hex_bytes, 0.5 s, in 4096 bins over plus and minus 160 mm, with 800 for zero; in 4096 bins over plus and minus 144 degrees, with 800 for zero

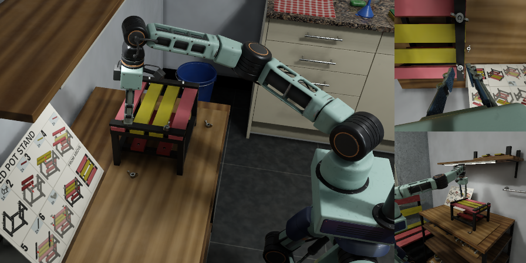R -169 829 1078, -11 99 1, 9 2 -100, 36. Base. Camera 1064, 3 64 77, 100 -5 0

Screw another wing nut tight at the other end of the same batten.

7EA8048C77FE853873BD3800800800
